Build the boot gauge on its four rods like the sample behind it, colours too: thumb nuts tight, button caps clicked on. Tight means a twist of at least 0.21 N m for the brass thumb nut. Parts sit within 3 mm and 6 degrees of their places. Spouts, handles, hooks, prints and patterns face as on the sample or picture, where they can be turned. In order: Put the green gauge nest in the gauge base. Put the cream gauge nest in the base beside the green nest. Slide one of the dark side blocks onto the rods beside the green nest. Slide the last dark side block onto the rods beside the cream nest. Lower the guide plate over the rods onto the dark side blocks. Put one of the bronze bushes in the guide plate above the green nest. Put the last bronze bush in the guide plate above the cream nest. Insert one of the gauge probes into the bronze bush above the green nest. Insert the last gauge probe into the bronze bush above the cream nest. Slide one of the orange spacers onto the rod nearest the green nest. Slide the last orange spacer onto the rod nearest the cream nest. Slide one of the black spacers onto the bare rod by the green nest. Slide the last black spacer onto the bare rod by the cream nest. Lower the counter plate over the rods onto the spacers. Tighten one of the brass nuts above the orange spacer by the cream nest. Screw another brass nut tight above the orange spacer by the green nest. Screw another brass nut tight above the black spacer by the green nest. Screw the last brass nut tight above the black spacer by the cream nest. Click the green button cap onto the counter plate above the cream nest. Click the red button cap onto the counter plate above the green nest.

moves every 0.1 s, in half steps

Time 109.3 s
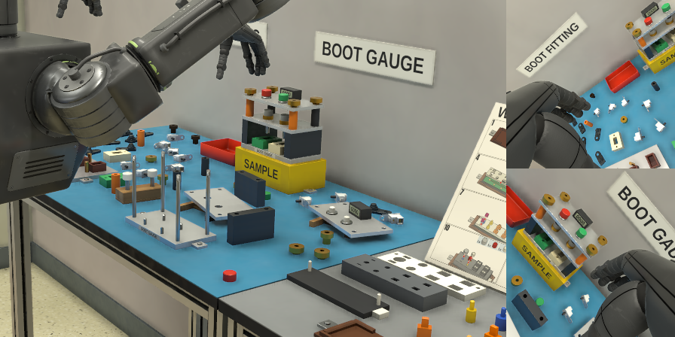C516 R490571665500600500567500575081t513490603i518589604m503590605r489590602l476588586e497523574 L404549704500600500433500425080t513510603i518411604m503410605r489410602l476412586e321534669

R501498497 L500498496
B500504494
B501514480
B502526462
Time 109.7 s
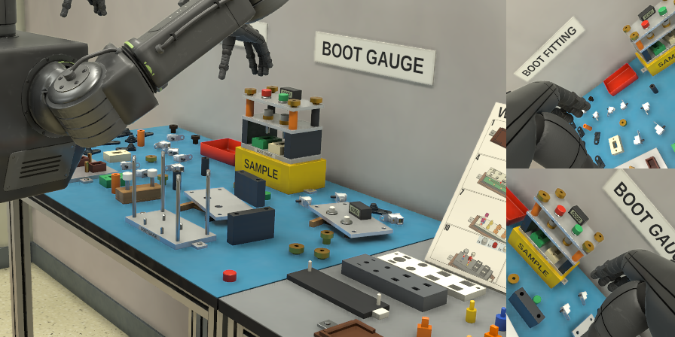C516 R492571663500600500569500572081t513490603i518589604m503590605r489590602l476588586e495523573 L407548705500600500431500428080t513510603i518411604m503410605r489410602l476412586e322534672

B503537447
R493500504 B504542440
B505542440
B504536448
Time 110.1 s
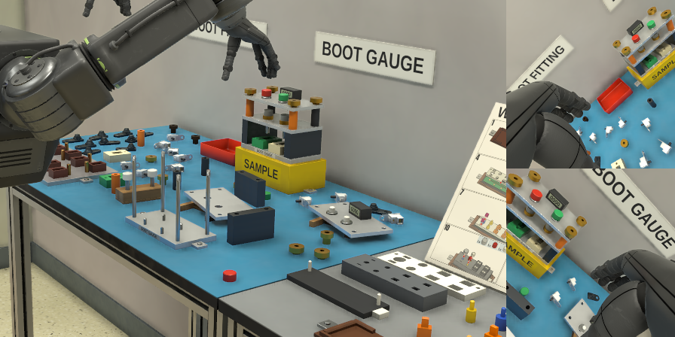C516 R495571659500600499580500559081t513490603i518589604m503590605r489590602l476588586e485523568 L419549714500600500420500441080t513510603i518411604m503410605r489410602l476412586e330534694

B502526462
L504496491 B501513481
hold
hold
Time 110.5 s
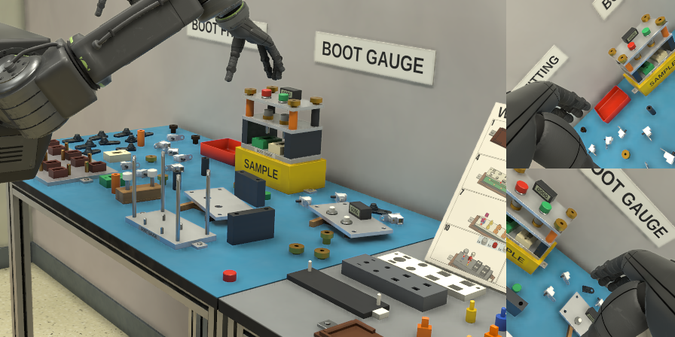C516 R496571656500600500583500555081t513490603i518589604m503590605r489590602l476588586e480523566 L424548716500600500417500445080t513510603i518411604m503410605r489410602l476412586e335534703

hold
hold
hold
hold
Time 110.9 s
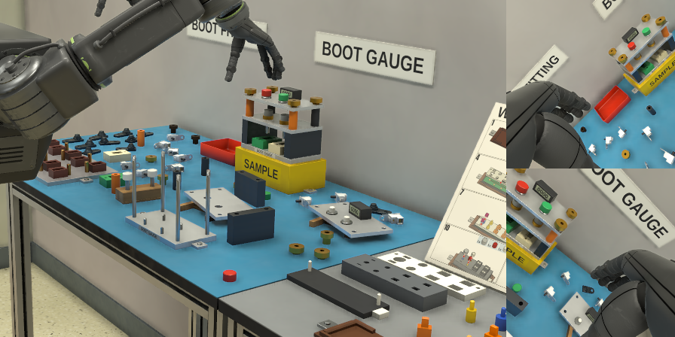C516 R496571656500600500583500555081t513490603i518589604m503590605r489590602l476588586e480523567 L424549716500600500417500445080t513510603i518411604m503410605r489410602l476412586e334534703

hold
hold
R512500486500496500500 L499514491t500496501i500504501m500504500r500505500l500503502
R528506472500490500500 L499536487i500505501m500505500
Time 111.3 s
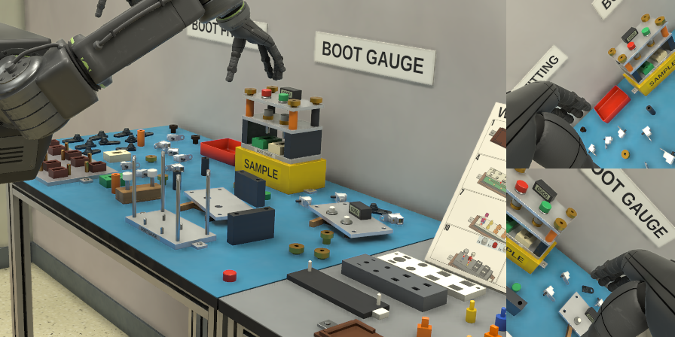C516 R497571655500600500583500556081t513490603i518589604m503590605r489590602l476588586e480523566 L424550716500600500417500445080t513508604i518414605m503413605r490413602l476414587e334534703

R555526451500476500500 L498576478i500505501m500505500r500505500l500503502e493546516
R576548432500464500500 L501608469t500495501m500501500r500503500l500503501e489566520
R594568419500454500500 L501632467t500486502i500506501m500502500e484578521
R598580414502448499500 L501644467t500496501i500501500m500501500
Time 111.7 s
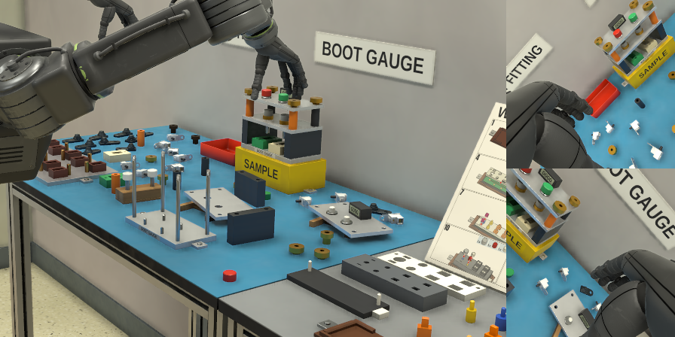C516 R510580645500600499570501572081t513490603i518589604m503590605r489590602l476588586e486530555 L424568712500600500417500445068t513499606i518419606m503416605r490417602l476418588e332544706

R598586414503446501500 L500648465t500491501i500504501m500504500
R595588414502448499500 L499648466t500506499i500498499m500501500
R594590415500448500500e520582439 L499648466
R595592416500450500500 L500650468e498552508
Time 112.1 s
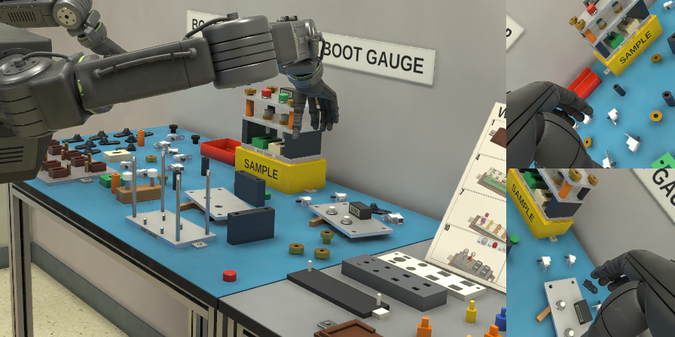C516 R526594631499600500545501589081t513490603i518589604m503590605r489590602l476588586e492545540 L424593706500600500417500444071t513502605i518418605m503418605r490417602l476417588e330554707

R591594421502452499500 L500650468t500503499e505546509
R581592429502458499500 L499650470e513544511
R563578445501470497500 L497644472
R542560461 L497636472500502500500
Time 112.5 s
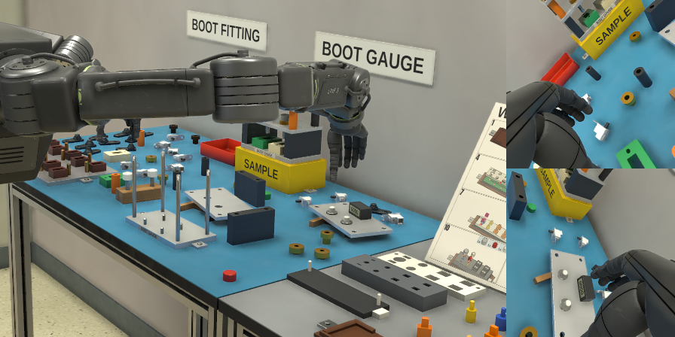C516 R539609620499600500524500597081t513490603i518589604m503590605r489590602l476588586e493557536 L424617702500600500417500445074t513504604i518418605m503417605r490417602l476417588e332561709

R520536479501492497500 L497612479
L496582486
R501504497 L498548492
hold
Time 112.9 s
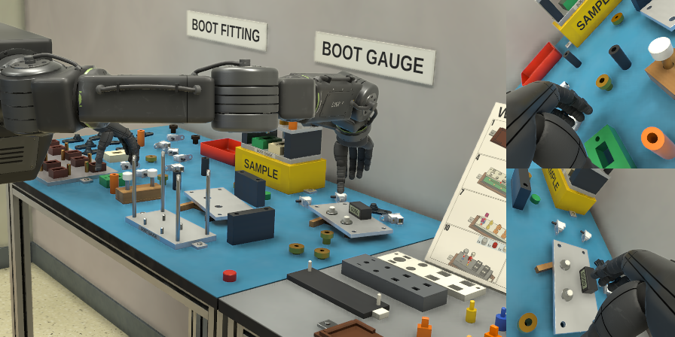C516 R541612619500600501522499598081t513490603i518589604m503590605r489590602l476588586e493560536 L424631700500600500416500445074t513504604i518418605m503417605r490417602l476417588e335564710

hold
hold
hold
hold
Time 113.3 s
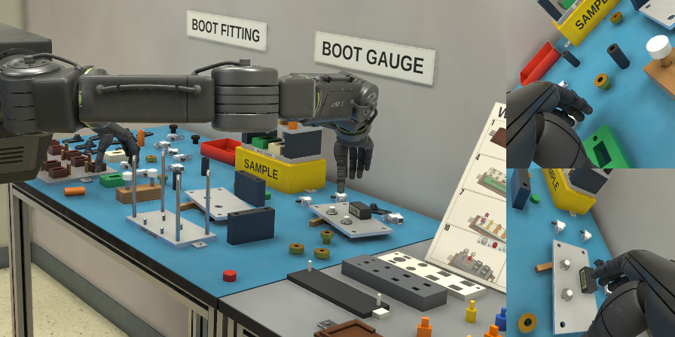C516 R541612619500600501522499598081t513490603i518589604m503590605r489590602l476588586e493560536 L424631699500600500416500445074t513504604i518418605m503417605r490417602l476417588e336564710

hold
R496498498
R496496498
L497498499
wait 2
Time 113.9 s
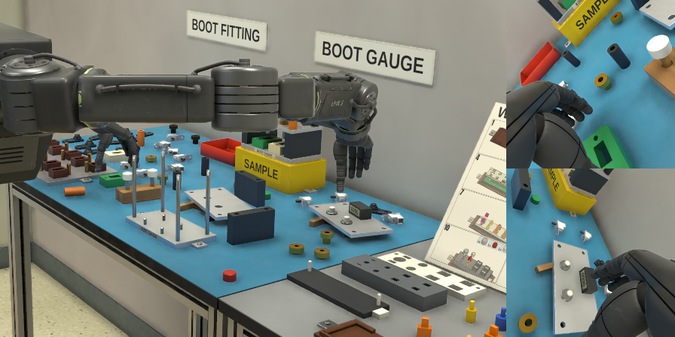C516 R540612619500600501522499598081t513490603i518589604m503590605r489590602l476588586e493560536 L424631700500600500416500445074t513504604i518418605m503417605r490417602l476417588e336564710

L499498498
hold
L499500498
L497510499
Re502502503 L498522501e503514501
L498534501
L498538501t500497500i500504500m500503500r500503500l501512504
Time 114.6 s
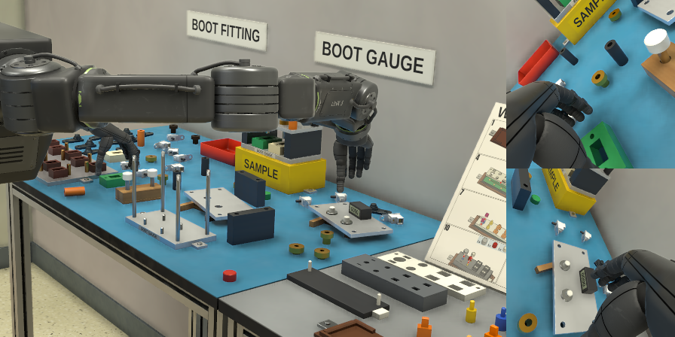C516 R540612619500600501522499598081t513490603i518589604m503590605r489590602l476588586e493560536 L424634700500600500416500445074t513504604i518418605m503417605r490417602l476417588e336566710

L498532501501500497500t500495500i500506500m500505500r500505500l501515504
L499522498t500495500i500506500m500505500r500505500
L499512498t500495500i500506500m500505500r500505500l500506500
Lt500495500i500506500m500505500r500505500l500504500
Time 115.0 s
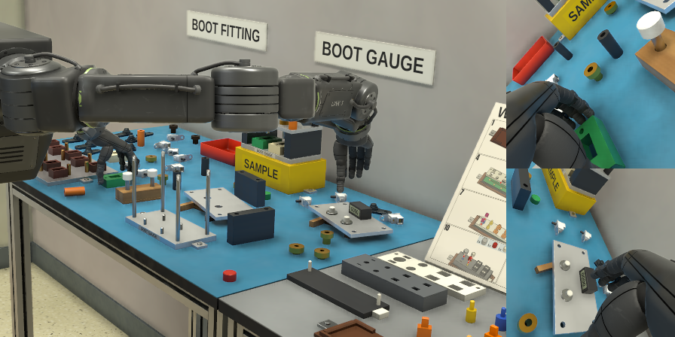C516 R540612619500600501522500598081t513490603i518589604m503590605r489590602l476588586e493560536 L424638700501600500416501445063t513499605i518424605m503422605r490422602l477432592e337567711

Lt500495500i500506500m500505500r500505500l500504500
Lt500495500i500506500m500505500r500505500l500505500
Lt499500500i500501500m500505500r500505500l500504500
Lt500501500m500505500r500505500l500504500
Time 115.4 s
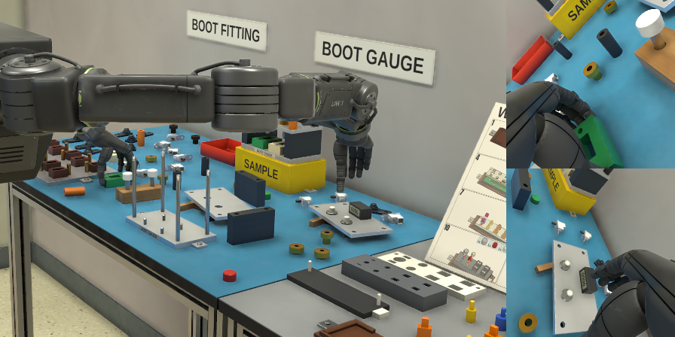C516 R540612619500600501522499598081t513490603i518589604m503590605r489590602l476588586e493560536 L424639700501600500416501445054t513496604i518429605m504428605r490428602l477438592e337567711

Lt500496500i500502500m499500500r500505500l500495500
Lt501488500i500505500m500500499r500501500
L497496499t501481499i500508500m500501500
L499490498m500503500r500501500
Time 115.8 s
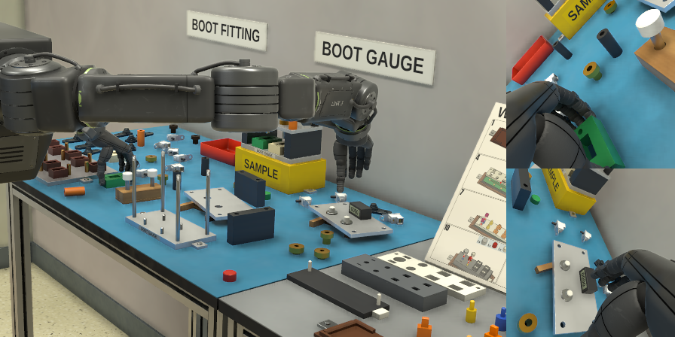C516 R540612619500600501522499598081t513490603i518589604m503590605r489590602l476588586e493560536 L424639700501600500416501445053t513495605i518429605m503429605r489429602l477433592e337567711

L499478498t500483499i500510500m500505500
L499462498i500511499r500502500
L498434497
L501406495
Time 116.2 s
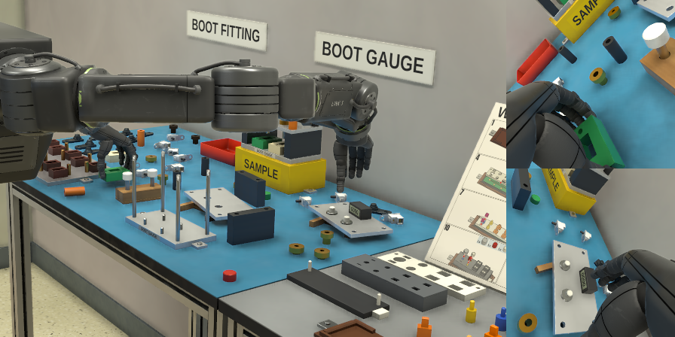C516 R540612619500600501522500598081t513490603i518589604m503590605r489590602l476588586e493560536 L424633700501600500416501445052t513494605i518430605m503429605r489429602l477433592e335566710

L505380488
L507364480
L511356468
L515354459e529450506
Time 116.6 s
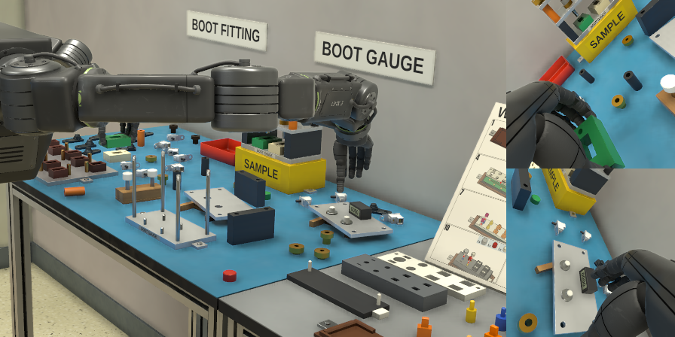C516 R540612619500600501522500598081t513490603i518589604m503590605r489590602l476588586e493560536 L425616698501600500416501445052t513494605i518430605m503429605r489429602l477433592e333563709

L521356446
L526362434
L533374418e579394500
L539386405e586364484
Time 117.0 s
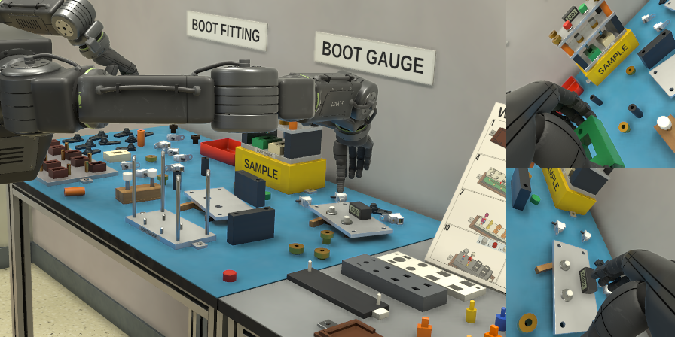C516 R540612619500600500522500598081t513490603i518589604m503590605r489590602l476588586e493560536 L429590688501600500416501445052t513494605i518430605m503429605r489429602l477433592e342551711

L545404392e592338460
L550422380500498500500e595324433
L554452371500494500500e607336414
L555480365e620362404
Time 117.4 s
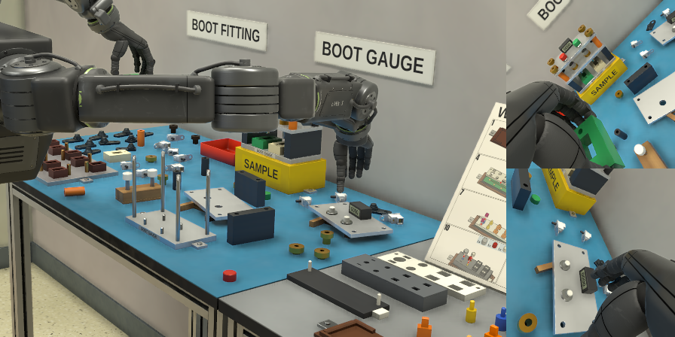C516 R540612619500600501522500598081t513490603i518589604m503590605r489590602l476588586e493560536 L438576669501600501417501445052t513494605i518430605m503429605r489429602l477433592e358524702

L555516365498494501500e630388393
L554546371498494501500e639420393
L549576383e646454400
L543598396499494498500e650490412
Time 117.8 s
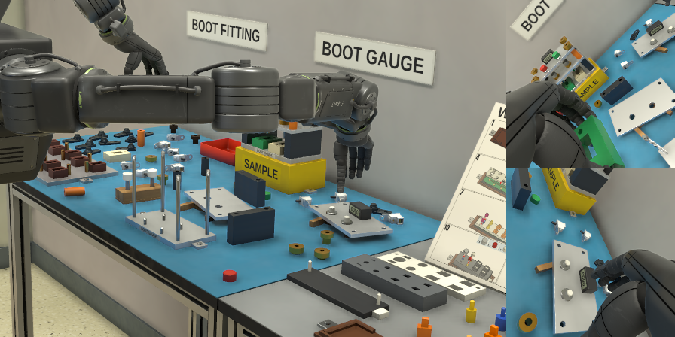C516 R540612618500600501522499598081t513490603i518589604m503590605r489590602l476588586e493560536 L447581648500600501419500441052t513494605i518430605m503429605r489429602l477433592e379508685

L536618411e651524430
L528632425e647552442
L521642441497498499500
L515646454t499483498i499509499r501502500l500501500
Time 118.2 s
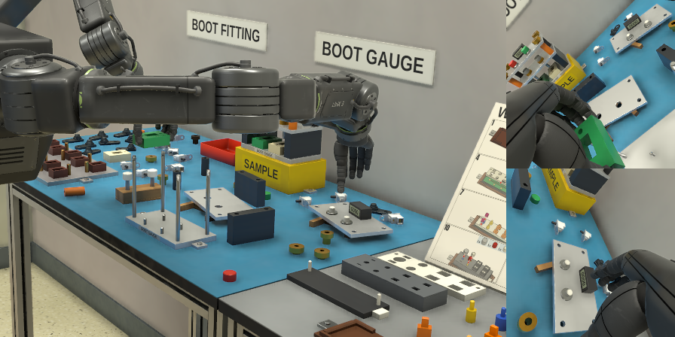C516 R541612618500600501522499598081t513490603i518589604m503590605r489590602l476588586e493560536 L453602635500600501420501440052t513494605i518430605m503429605r489429602l477433592e404513673

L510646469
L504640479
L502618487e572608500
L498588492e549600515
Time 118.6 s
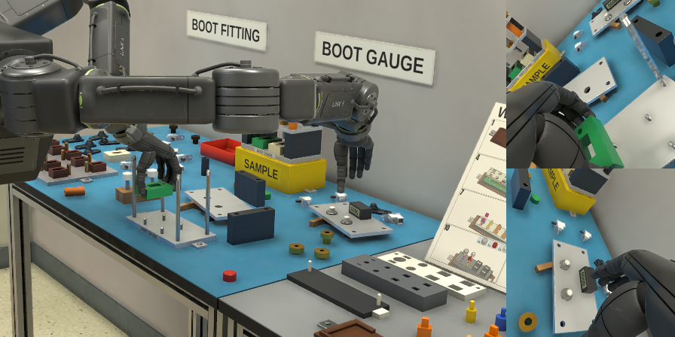C516 R541612618500600501522499598081t513490603i518589604m503590605r489590602l476588586e493560536 L454625631499600501421500439052t512494604i517430605m503429605r490429602l477434592e420529668

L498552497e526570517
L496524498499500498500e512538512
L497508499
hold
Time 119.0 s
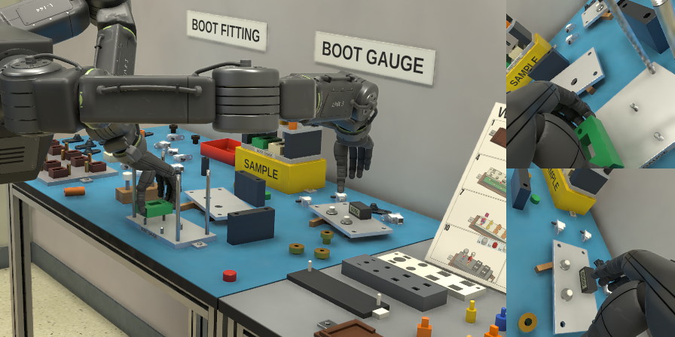C516 R540612619500600501522499598081t513490603i518589604m503590605r489590602l476588586e493560536 L454631630500600500421500439052t512494604i517430605m503429605r490429602l477434592e423538670

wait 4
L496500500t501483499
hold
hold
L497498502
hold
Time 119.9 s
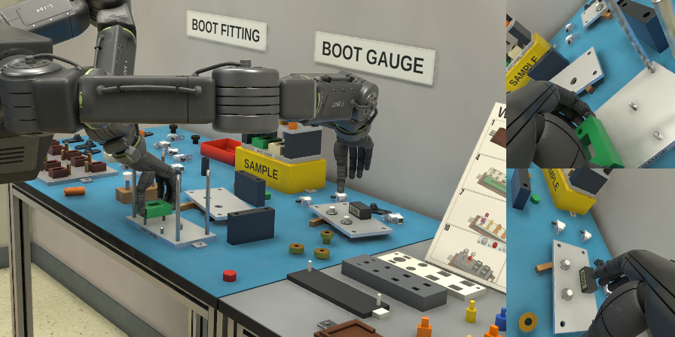C516 R540612618500600501522499598081t513490603i518589604m503590605r489590602l476588586e493560536 L454631630500600500421500439052t513494604i517430605m503429605r490429602l477434592e423538671

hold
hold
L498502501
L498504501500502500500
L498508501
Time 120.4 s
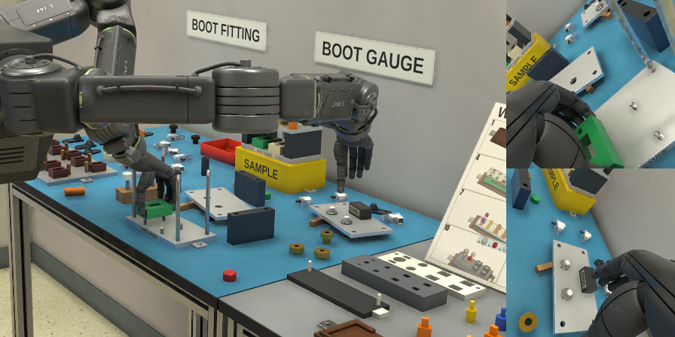C516 R540612618500600501522499598081t513490603i518589604m503590605r489590602l476588586e493560536 L454632630500600500420500440052t513494604i517430605m503429605r490429602l477434592e423538671

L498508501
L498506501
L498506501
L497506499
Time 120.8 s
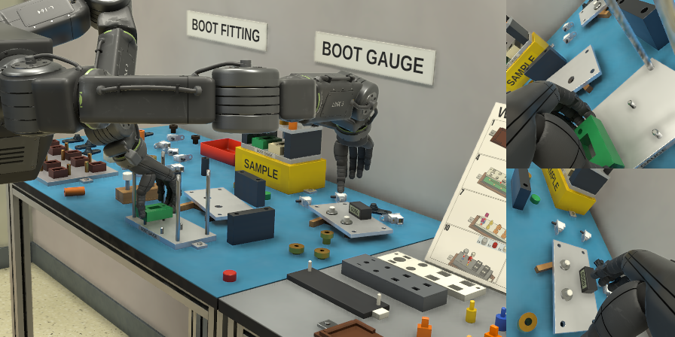C516 R540612618500600501522499598081t513490603i518589604m503590605r489590602l476588586e493560536 L454633630500600500420500440052t513494604i517430605m503429605r490429602l477434592e424539671

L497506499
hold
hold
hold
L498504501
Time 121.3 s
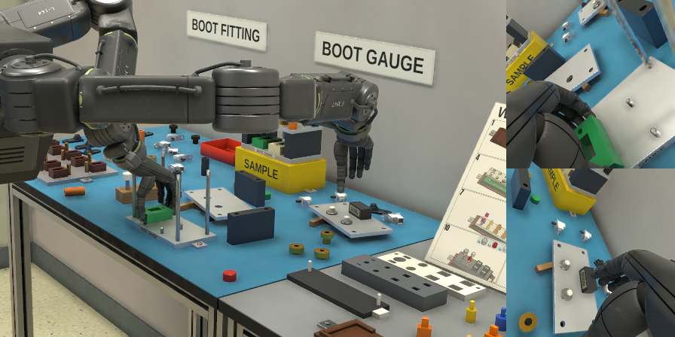C516 R540612618500600501522499598081t513490603i518589604m503590605r489590602l476588586e493560536 L454634630500600500420500440052t513494604i517430605m503429605r490429602l477434592e424540671

L498510501t501487499i500507500m500504499r500501500e502520508
L498512501t500496500i500502500m500501500e503522510
L497510499t500501500i500499500m500499500r500499500l500499500
Lt500501500i500499500m500499500r500498500l500498500
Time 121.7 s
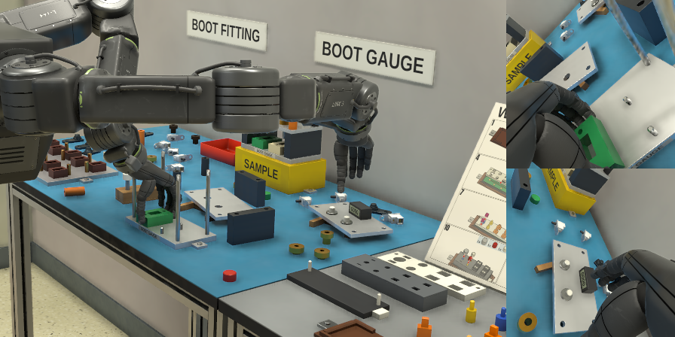C516 R540612619500600501522499598081t513490603i518589604m503590605r489590602l476588586e493560536 L455636630500600500420500440055t513496604i517428605m503428605r490428602l477433592e425543672

Lt500501500i500498500m500498500r500497500l500497500
Lt500502500i500498500m500497500r500497500l500497500
Lt500505500i500494500m500494500r500494500l500494500
Lt500505500i500493500m500494500r500494500l500489498
L498496501i500495500
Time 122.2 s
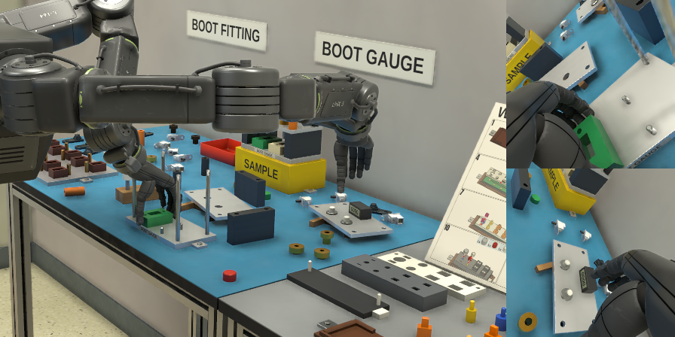C516 R540612618500600501522499598081t513490603i518589604m503590605r489590602l476588586e493560536 L454636630500600500420500440065t513500604i517422605m503423606r490422603l477425591e425543672

L498478501t500501500l500494498
L499452503l500498499
L501414509
L506384518t500502500i500497500m500497500r500497500l500498499e444416526
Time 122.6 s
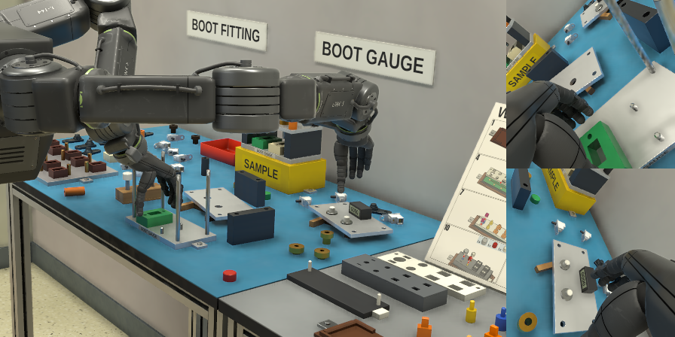C516 R541612618500600501522499598081t513490603i518589604m503590605r489590602l476588586e493560536 L455630631500600500420500440068t513501604i518421605m503421605r490420602l477420590e422539673

L516370535t500503500l500497499e425410537
L529370553500502500500e412418547
L540384576e408442557
L550398596500504500500e412462559
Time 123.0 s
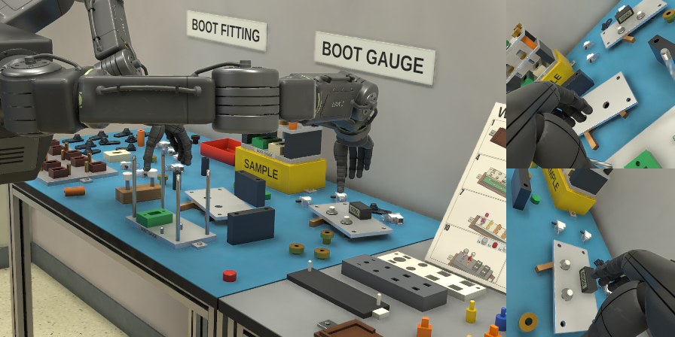C516 R540612618500600501522499598081t513490603i518589604m503590605r489590602l476588586e493560536 L459609638500600500420500440074t513504604i518417605m503418605r490418602l476417588e409525680

L555420614e420484561
L557438624501504497500e432500558
L555456633501504497500e442516555
L550470640502504499500e452524552
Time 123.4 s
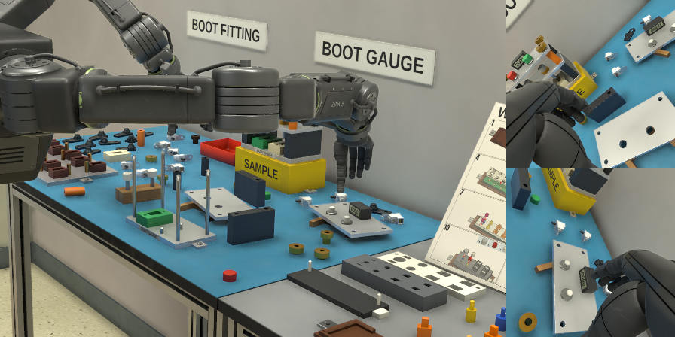C516 R540612619500600501522499598081t513490603i518589604m503590605r489590602l476588586e493560536 L469597657500600500418500442074t513504604i518417605m503418605r490418602l476417588e397523690

L542484647502504499500e457532549
L533496650502504499500e460536547
L519508651e461540544
L507518649502504499500e457554549
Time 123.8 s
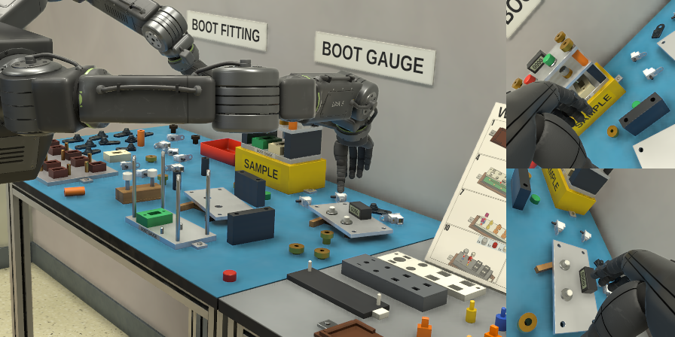C516 R540612619500600501522499598081t513490603i518589604m503590605r489590602l476588586e493560536 L475596679500600500417500444074t513504604i518417605m503418605r490417602l476417588e389529698

L490528648e450566553
L472534646502504499500e446568550
L453542641e434564546
L439544633500502500500e425566542
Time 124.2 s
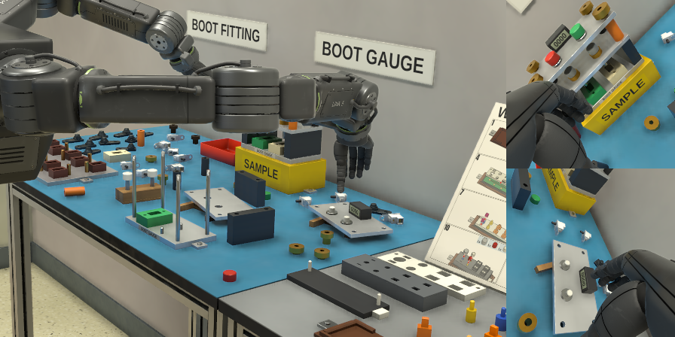C516 R540612619500600501522499598081t513490603i518589604m503590605r489590602l476588586e493560536 L473601706500600500416500446074t513504604i518417605m503418605r490417602l476417588e380539707

L423548622500502500500e419562536
L412550615e417554528
L401552604502502499500e408552522
L395554597e405560516
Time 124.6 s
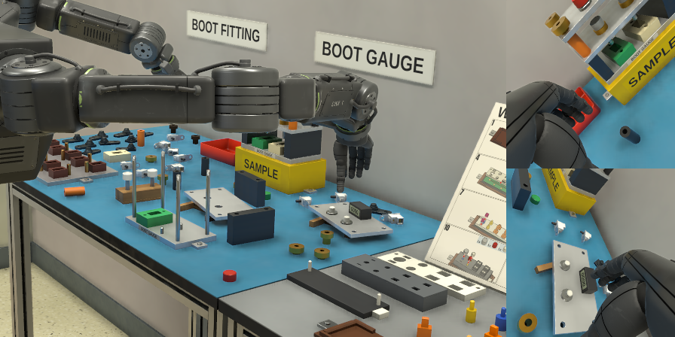C516 R540612619500600501522499598081t513490603i518589604m503590605r489590602l476588586e493560536 L459609726500600500415500447074t513504604i518417605m503418605r490417602l476417588e365548712

L387554588e403554508
L383556581
L380556575
L378556569
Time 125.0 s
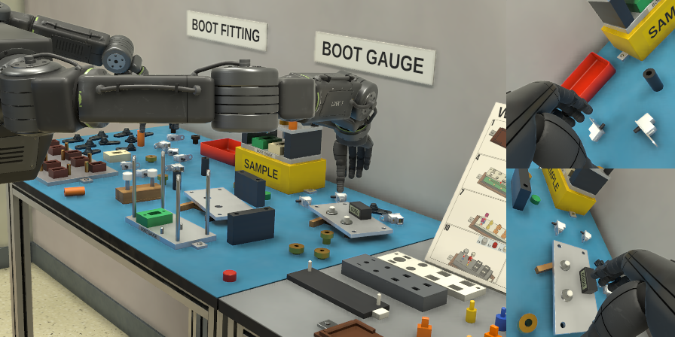C516 R540612619500600501522499598081t513490603i518589604m503590605r489590602l476588586e493560536 L441618740501600500415501447074t513504604i518417605m503418605r490417602l476417588e349557713

L378558565
L384556559
L406550546
L430540532
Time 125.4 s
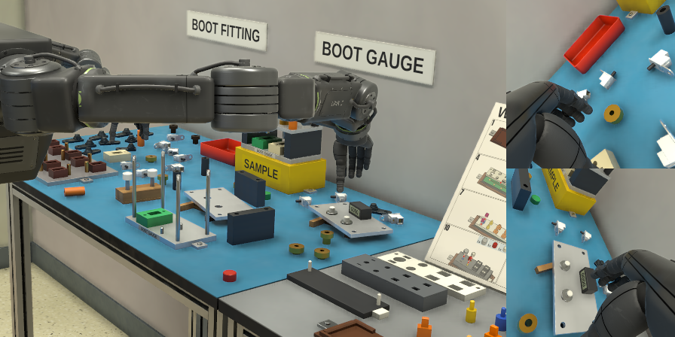C516 R540612619500600501522499598081t513490603i518589604m503590605r489590602l476588586e493560536 L422628751501600500415501447074t513504604i518417605m503418605r490417602l476417588e335563710

L461524516
hold
L496502500
hold
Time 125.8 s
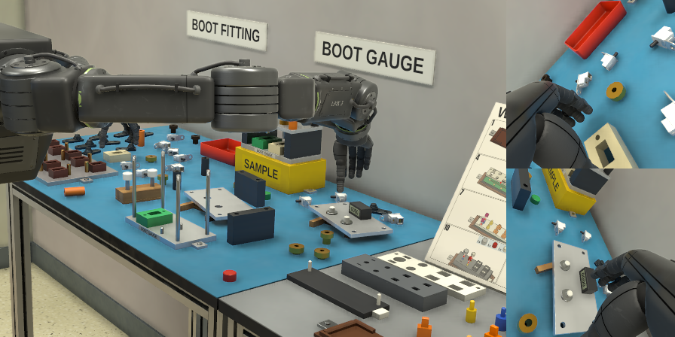C516 R540612619500600500522500598081t513490603i518589604m503590605r489590602l476588586e493560536 L417631753500600500415500447074t513504604i518417605m503418605r490417602l476417588e333564709

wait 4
L500498496
L501496495
hold
hold
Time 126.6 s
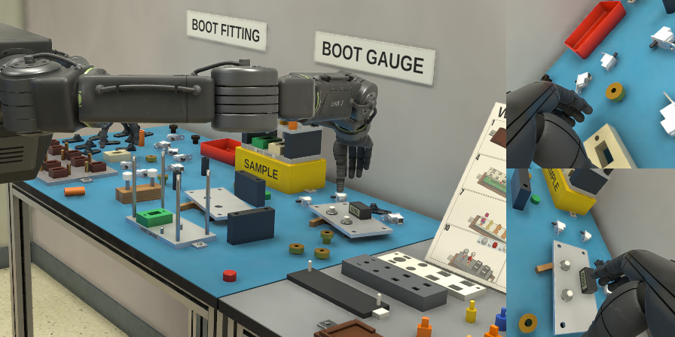C516 R540612619500600501522500598081t513490603i518589604m503590605r489590602l476588586e493560536 L417631753500600500415500447074t513504604i518417605m503418605r490417602l476417588e333564709

hold
L498510497
L498524497
L498534497
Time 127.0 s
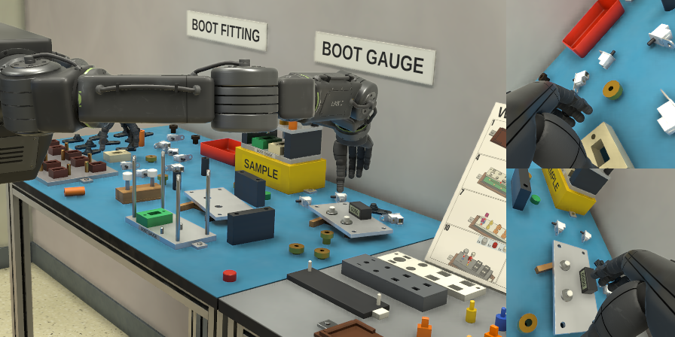C516 R540612619500600501522500598081t513490603i518589604m503590605r489590602l476588586e493560536 L417634752500600500415500447074t513504604i518417605m503418605r490417602l476417588e333565709

L499536498t500496500i500503500m501502500r500502500l500502501
L499530498t500494500i500506500m501505500r500504500l500504502
L499522498500500500500
Lt500495500i500505500m500505500r500504500l500504502
